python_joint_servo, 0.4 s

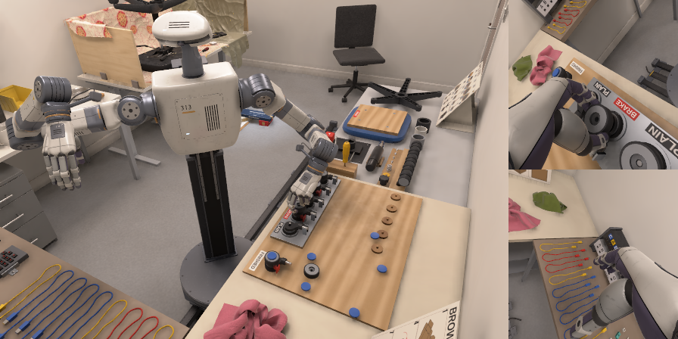R joints 26 86 18 130 91 -98 39, 380 -364 416, 0 0 -100, 100 0 0, 96, tips 15 -12 123, 21 106 124, 4 106 125, -13 107 122, -28 104 102. L joints -22 42 18 129 75 -82 -46, 330 291 83, 0 0 -100, -45 89 0, 42, tips 16 -20 124, 24 -77 125, 6 -76 125, -10 -43 56, -22 -42 51. Torso joints 729. Base. Camera 1268 -71 959, -80 17 -58, 25 97 -5
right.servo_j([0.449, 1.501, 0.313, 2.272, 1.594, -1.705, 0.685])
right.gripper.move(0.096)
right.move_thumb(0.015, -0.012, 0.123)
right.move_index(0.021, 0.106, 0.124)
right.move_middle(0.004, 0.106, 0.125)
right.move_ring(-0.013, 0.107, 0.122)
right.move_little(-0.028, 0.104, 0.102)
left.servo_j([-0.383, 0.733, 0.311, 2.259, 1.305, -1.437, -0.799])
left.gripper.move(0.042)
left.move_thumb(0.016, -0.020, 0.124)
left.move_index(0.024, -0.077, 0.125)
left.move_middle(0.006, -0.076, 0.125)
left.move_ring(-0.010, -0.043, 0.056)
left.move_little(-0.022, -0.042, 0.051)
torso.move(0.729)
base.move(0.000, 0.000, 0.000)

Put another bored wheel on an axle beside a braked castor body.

left.servo_j([-0.395, 0.718, 0.289, 2.234, 1.281, -1.411, -0.831])
left.gripper.move(0.027)
left.move_thumb(0.017, -0.034, 0.121)
left.move_index(0.023, -0.069, 0.124)
left.move_middle(0.006, -0.070, 0.123)
left.move_little(-0.021, -0.041, 0.051)
